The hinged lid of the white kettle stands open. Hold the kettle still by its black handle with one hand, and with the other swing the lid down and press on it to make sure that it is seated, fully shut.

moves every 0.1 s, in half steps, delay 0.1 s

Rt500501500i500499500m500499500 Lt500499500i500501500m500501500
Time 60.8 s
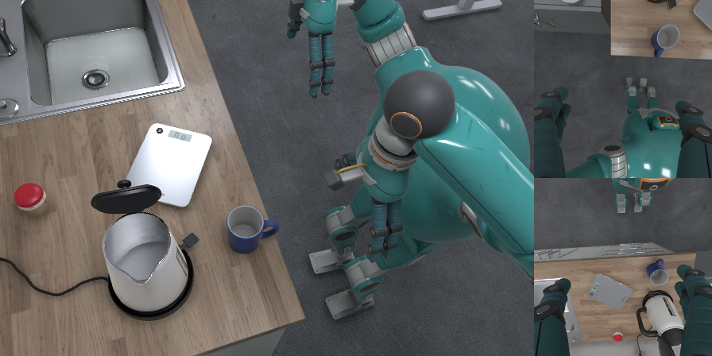C559 R534645400501600499531499405126t500425646i512574647m488574647e545619467 L549646325500600500469500595126t500575645i512426647m488426647e607623294

R496504499497498503500t500505500i500495500m500495500 L495500504499500502500t500495500i500505500m500505500
R487510498493494506500 L488502508497498505500i500505500m500505500
R470520498489488512500t500504500i500496500m500496500 L474504516495498512500t500495500i500505500m500505500
R453534495482482518500t500504500i500496500m500496500 L457506523493496517500t500496500i500504500m500504500e476502509
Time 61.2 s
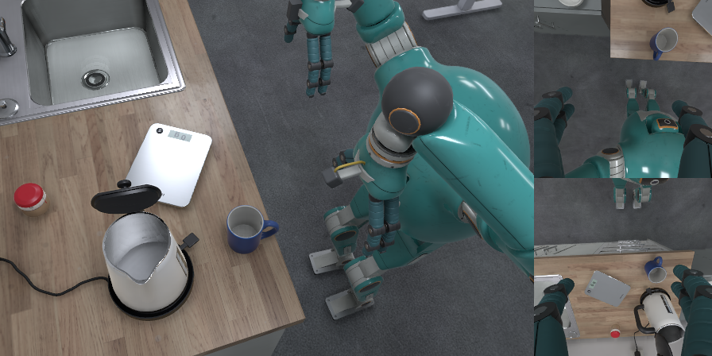C559 R532647400498600496534497406122t500430646i512569647m488569647e545620469 L547646326497600499468500595122t500570646i512431647m488431647e606623295

R439546493477478521500i500496500m500496500 L443506532491494519500t500496500i500504500m500504500
R428554490475476522500t500503500i500496500m500496500 L430508538492494521500i500504500m500504500
R422556490475476522500t500503500i500496500m500496500 L427510541490496522500t500497500i500504500m500504500
R421558488477478521500t500503500i500496500m500496500e465558544 L427510541490496522500t500497500i500504500m500504500
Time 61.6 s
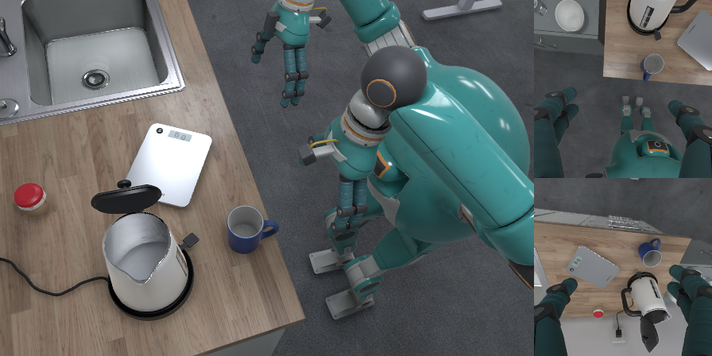C559 R518657398485596478549488414112t500434646i512564647m488564647e540626478 L534648333483598492465501593112t500566646i512437647m488437647e600622299

R421558488477478521500t500503499i500497499m500497499 L427510541492496521500t500497500i500504500m500504500
R421558488477478521500t500504499i500497499m500497499 L424510539492494521500t500496500i500504500m500504500
R421558488475478522500t500503500i500496500m500496500 L424512539490494522500i500504500m500504500
R423560486475476522500t500504500i500495500m500495500 L426512539490496522500t500496500i500504500m500504500e459504537
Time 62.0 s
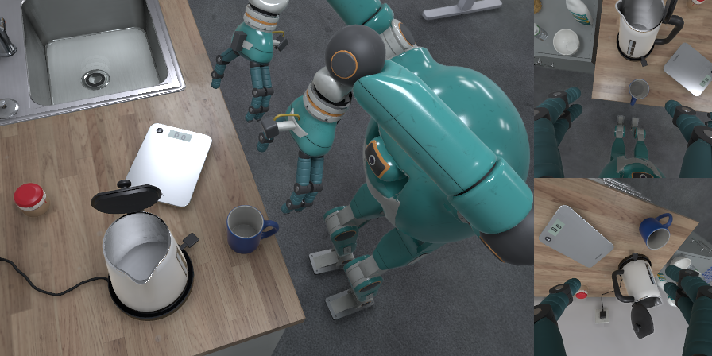C559 R500669394475588459565484426103t500439645i512559646m488559646e534638487 L517650341469594484461502592103t500561646i512441647m488441647e592621307

R423560486477476521500t500504500i500495500m500495500 L425512537492496521500t500492500i500504500m500504500e456510536
R422560484477478521500t500504500i500495500m500495500 L425512535492496521500t500496500i500504500m500504500
R423562481475478522500t500508500i500495500m500495500 L425514535490496522500t500493500i500504500m500504500
R425560479475478522500t500504500i500495500m500495500 L425514537490496524500t500498500i500504500m500504500
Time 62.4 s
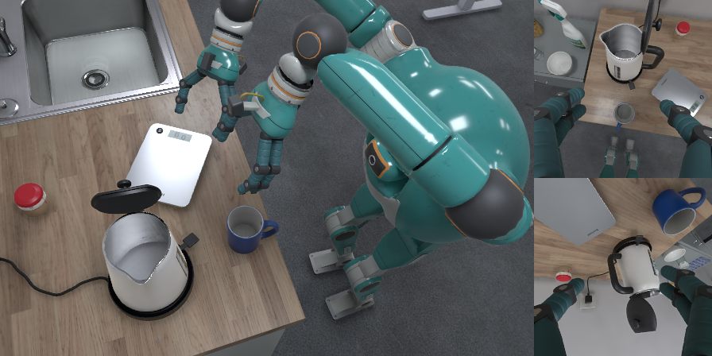C559 R483682390471574440579483441093t500443645i512553646m488553646e530650493 L501652349456586477457503590092t500555646i512446647m488446647e583622316

R424560477477478521500t500508500i500495500m500495500 L423514536492494523500t500493500i500504500m500504500
R424560470478476523500t500502500i500495500m500495500 L422516532492494521500t500498500i500505500m500505500
R431560466476476524500t500507500i500495500m500495500 L425518529490496522500t500493500i500505500m500505500
R439554464475478522500t500502500i500495500m500495500 L433518526490496522500t500498500i500505500m500505500
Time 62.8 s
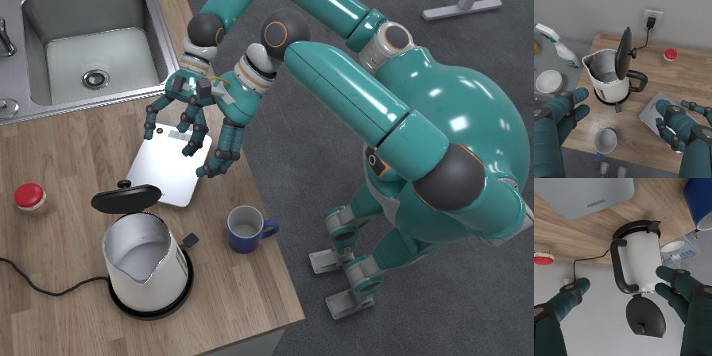C559 R467694384472558423590488459080t500450645i512547646m488547646e524663493 L484655356444577469453502588082t500550646i512451647m488451647e575625327

R452544464477478521500t500508500i500495500m500495500 L443518519492496521500t500493500i500505500m500505500
R464534465477478521500t500503500i500495500m500495500 L455518509492496521500t500494500i500505500m500505500
R477524471480482518500t500508500i500495500m500495500 L467514502493496517500t500492500i500505500m500505500
R488516481487488512500t500504500i500495500m500495500 L481512499495498512500t500500499i500505500m500505500
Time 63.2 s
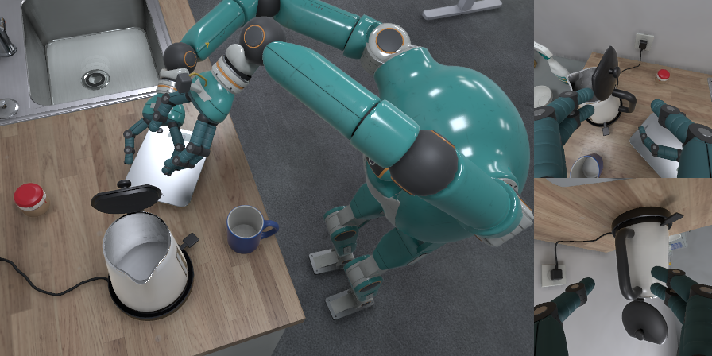C559 R457703376478539411597496475068t500456646i512541646m488541646e517681488 L472659359434565462450500587069t500543646i512457647m488457647e569629335

R497506489494494508500t500501500i500499500m500499500 L491506498t500497500i500505500m500505500
Rt500506500i500494500m500494500 L499502498499500502500t500493499i500505500m500505500
Rt500501500i500499500m500499500 Lt500497500i500502500m500502500
Rt500506500i500495500m500495500 Lt500493499i500506499m500506499
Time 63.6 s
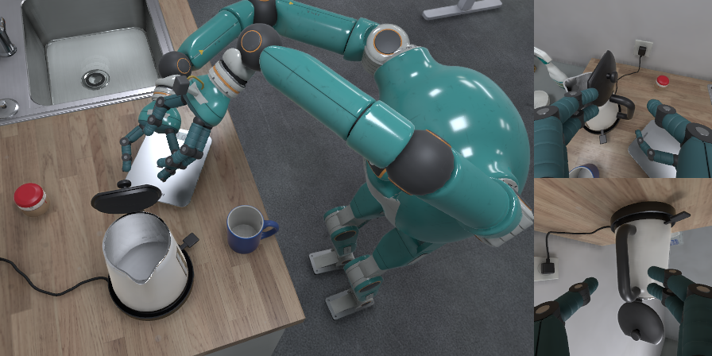C559 R456704374480534408598500479058t500462646i512537646m488537646e516688485 L470660359432562461450500587057t500537645i512462647m488462647e568630336

Rt500501500i500501500m500501500 Lt500499500i500501500m500501500
R499502496t500499500i500501500m500501500 Lt500495500i500505500m500505500
R497502490t500498500i500501500m500501500 L498502499t500496500i500505500m500505500
R496506478t500499500 Lt500496500i500505500m500505500
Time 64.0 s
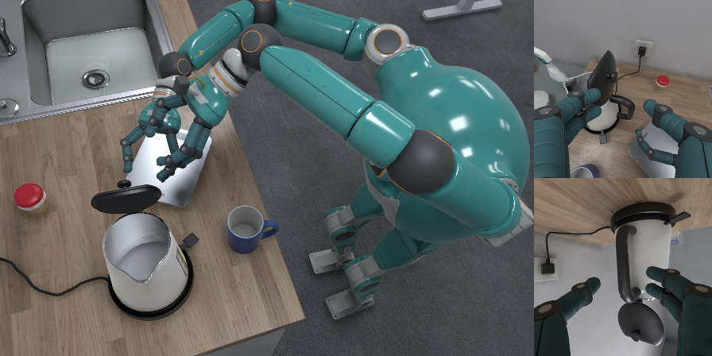C559 R456704374480535408598500479057t500463646i512536646m488536646e516688485 L470660359432561461450500587050t500533645i512466647m488466647e568629336

R492510465t500501500i500499500m500499500 L495504497t500496500i500505500m500505500
R489512455t500503500i500498500m500498500 L494506495t500496500i500505500m500505500
R489514455t500507499i500495500m500495500 L492508494t500496500i500505500m500505500
R490514461t500502500i500498500m500498500 L491508492t500496500i500505500m500505500
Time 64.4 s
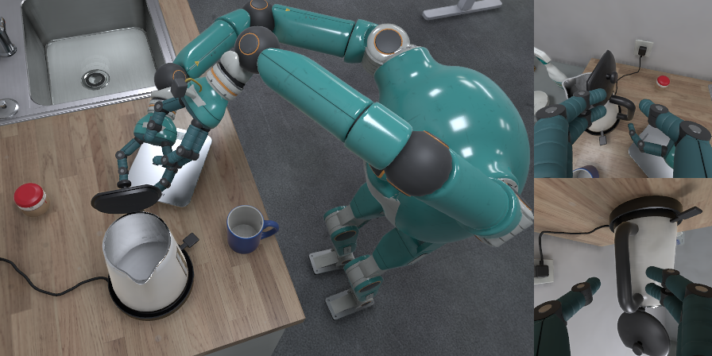C559 R454706366480535408598500479054t500464646i512535647m488535647e514689479 L469661358432562461450500587038t500528645i512473646m488473646e568630336

R493512469t500510498i500492499m500492499 L489510493t500496500i500505500m500505500
R495508476t500503500i500496500m500496500 L486512489t500496500i500505500m500505500
R495504485t500507499i500494499m500494499 L486514488t500496500i500505500m500505500
R498502492t500514497i500488498m500488498 L484516488t500496500i500505500m500505500
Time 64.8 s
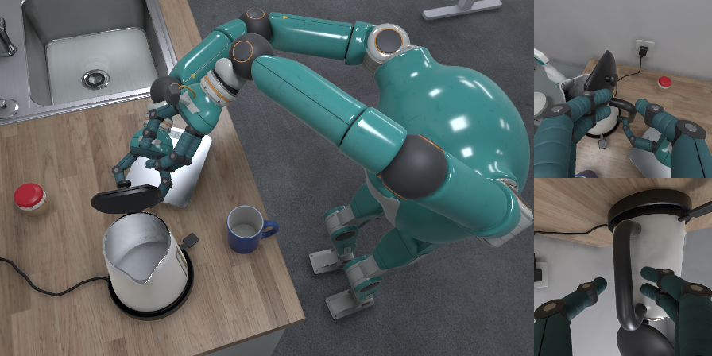C559 R453709360480535408598500479041t500471645i512529646m488529646e512691472 L466663356432562460450500587028t500523645i512478646m488478646e566632335

Rt500503501i500496501m500496501 L484516488t500496500i500505500m500505500
Rt500502502i500497501m500497501 L484516488t500496500i500505500m500505500
Rt500500502i500498501m500498501 L484514488t500496500i500505500m500505500
Rt500504500i500496500m500496500 L487512491t500496500i500505500m500505500
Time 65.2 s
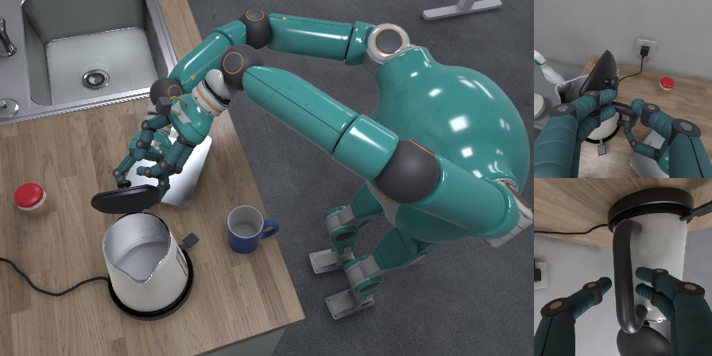C559 R453709359480535408598500479029t500478645i512523646m488523646e512691471 L463667353432562460450500587017t500518645i512484646m488484646e564634335

Rt500505500i500495500m500495500 L492506494t500496500i500505500m500505500
Rt500505500i500495500m500495500 L497502497t500496500i500505500m500505500
Rt500504500i500495500m500495500 Lt500496500i500505500m500505500
Rt500507497i500495498m500494498 Lt500496500i500505500m500505500
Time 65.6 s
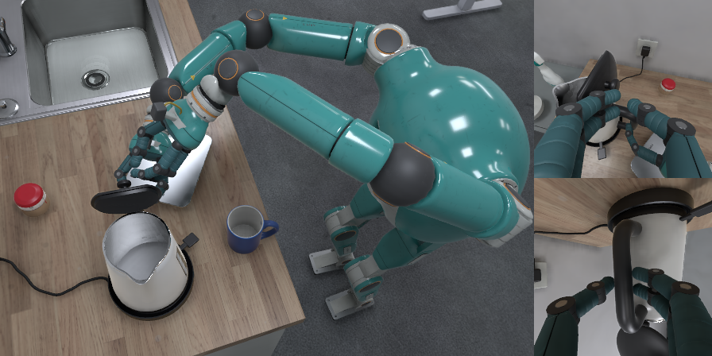C559 R453709359480535408598500479020t500482646i512519647m488519647e512691471 L462668352432562460450500587006t500513645i512490647m488490647e563636334

Rt500520491i500486494m500485494 Lt500496500i500505500m500505500
Rt500530483i500477489m500477489 Lt500496500i500504500m500504500
Rt500531482i500476489m500476489 L502500493t500496501
Rt500531482i500476489m500475488 L504500480t500496501
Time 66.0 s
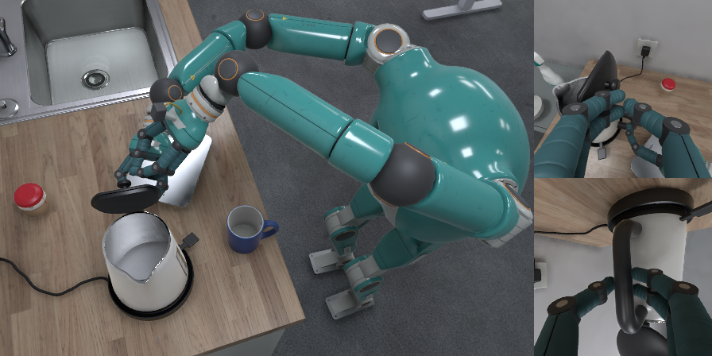C559 R453709359480535408598500479016t500484645i512517646m488517646e512691471 L462668352432562461450500587000t500509645i512495647m488495647e563636334

Rm500475489 L508500464t500493496i500507497m500507497
Rt500530483 L512502450t500486492i500512494m500512494e518488461
L516506441t500480488i500516491m500517491e524486453
L516512435t500479487i500517491m500517491
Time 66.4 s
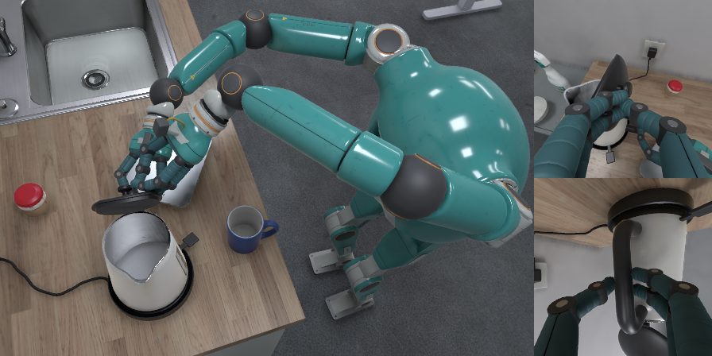C559 R453709359480535408598500479016t500484644i512517646m488517646e512691471 L464669343432561460450500587000t500504644i512498645m488498645e566634328

L514522435t500486492i500511494m500511494
L513534438t500493496i500505497m500505497
L512540448t500500499i500501500m500500499
L509544460t500502501i500499501m500499501
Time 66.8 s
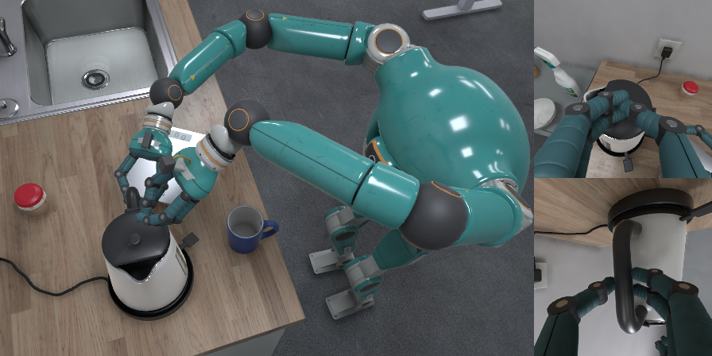C559 R453709359480535408598500479016t500484644i512517646m488517646e512691471 L467674330432561461450500587000t500504644i512498645m488498645e570634317

L506544471t500501500
L504538480
L503532489
L501526496
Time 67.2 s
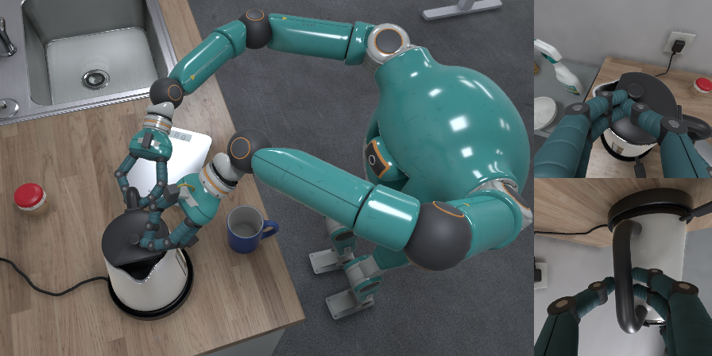C559 R453709359480535408598500479016t500484644i512517646m488517646e512691471 L468683324432561461450500587000t500506644i512497646m488498646e572636310

L500528500m500499500
L500530500
L502536499
L499538498
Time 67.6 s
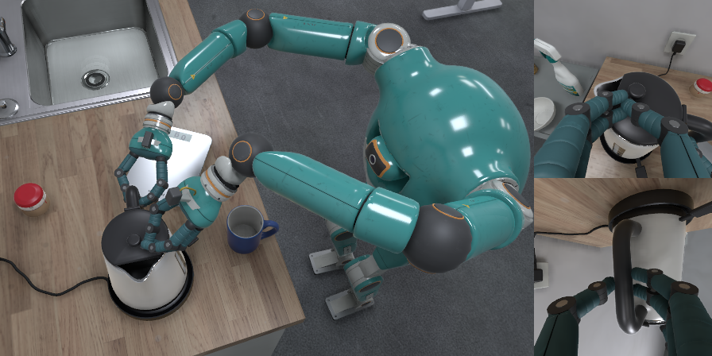C559 R453709360480535408598500478016t500484645i512517646m488517646e512691471 L468684324430560460450499587000t500506644i512498646m488499644e571637310

L499540498
hold
Lt500500499m500497503
hold
Lm500496503
L500532500t500499500
Rt500529484i500477490m500476489 L501522502t500499500
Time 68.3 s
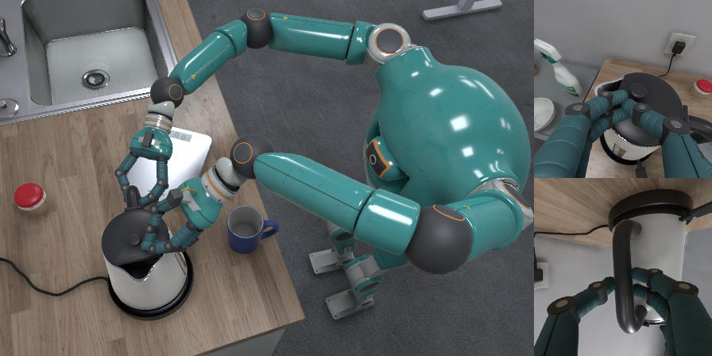C559 R453709360479535408598500478016t500484645i512517646m488517646e512691471 L468684324430559460450499587000t500507644i512498646m488500643e571637309

Rt500515494i500489496m500488496 L503500503i500501500
Rt500499500i500500501m500500501 L507468504
Rt500498500i500501500m500501500 L512440507t500501500i500499500m500495502e518472511
Rt500501500i500499500m500499500 L520422511t500503501i500497500m500495501
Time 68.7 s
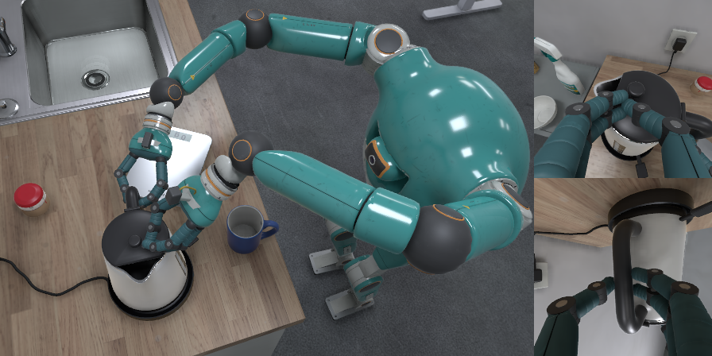C559 R453709359480535408598500479018t500483645i512518646m488518647e512691471 L469682325432562461450500587000t500507644i512498646m488497646e572637310

R502498506t500501499i500501499m500501499 L528428517t500511501i500488500m500487501
R502496512m500500499 L530432518t500512502i500487501m500488501
R506490527t500491500i500510500m500510500 L533442519t500509501i500489501m500490501
R511484545t500488500i500508501m500511500 L534448521t500506500i500493500m500494500
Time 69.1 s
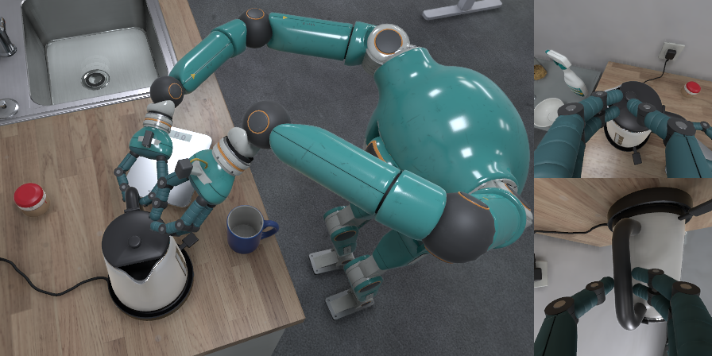C559 R453708360480534408598500479021t500481645i512519646m488519646e512691472 L474666327432561461450500587011t500516645i512489646m488487647e577630311

R513474565i500508501m500509500 L531458520t500507500i500491500m500492500
R518466580t500494500i500505500 L527470515t500504500i500495500m500496500e510492497
R518462582t500493500i500509500m500506500 L520480511t500507500i500491500m500492500e502500493
R518462574t500496501i500505500m500503500 L512488505t500502500i500497500m500498500
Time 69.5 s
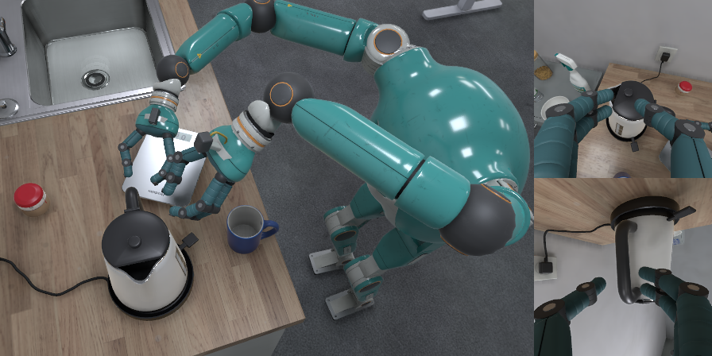C559 R456702373479534408598500478042t500470645i512528647m488529646e516687485 L481656332432561461450500587028t500524645i512480647m488478647e581626312

R512472555t500492500i500509500m500508500 L505496503t500506500i500492500m500493499
R506482536t500493500i500507500m500507500
R503490518m500506500
Lm500498500
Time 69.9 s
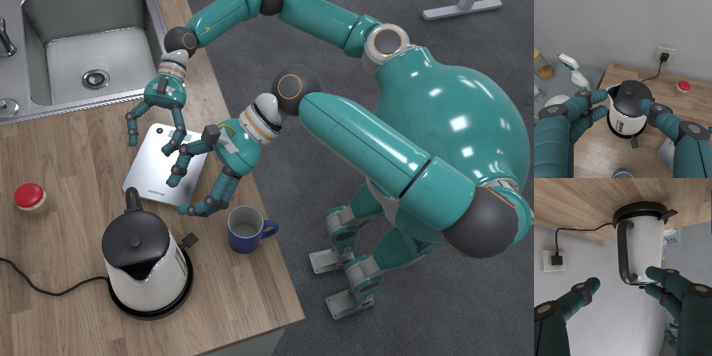C559 R459696386480534408598500478058t500462645i512537647m488537646e521684495 L483655332432561461450500587040t500529645i512472647m488472646e582626311

L500500500
hold
R500502500
hold
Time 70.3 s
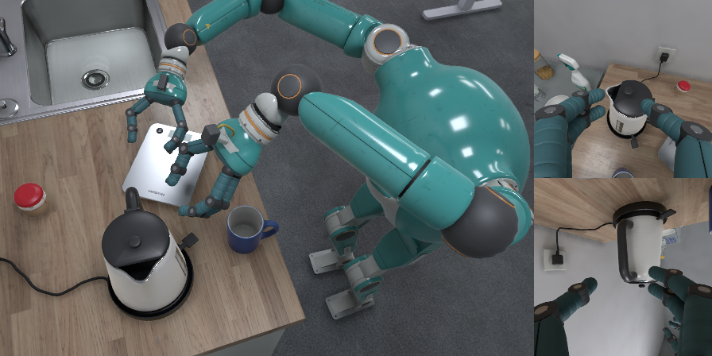C559 R459695387480534408598500479063t500459645i512539646m488539646e521683495 L483654333432561461450500587043t500531645i512470647m488470646e582626311

hold
hold
R498502501
hold
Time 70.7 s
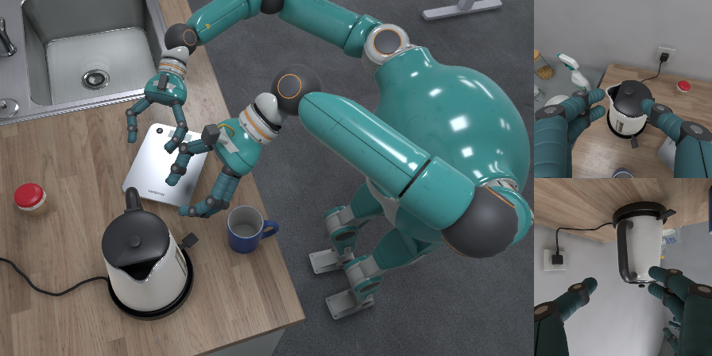C559 R459695387480534408598500479063t500459645i512539646m488539646e521683495 L483654332432561461450500587043t500531645i512470647m488470646e582626311

R500502500
hold
hold
hold
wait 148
done
